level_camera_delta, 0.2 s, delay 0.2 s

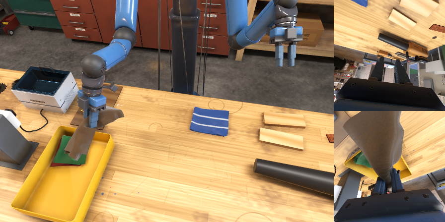R -313 705 515, -23 89 -40, 82 -5 -58, 16. L 401 575 664, 1 71 -71, 100 0 2, 30. Camera 1799, -3 78 62, 100 4 0

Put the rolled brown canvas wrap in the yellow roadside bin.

R482499481500487502493 L500500500
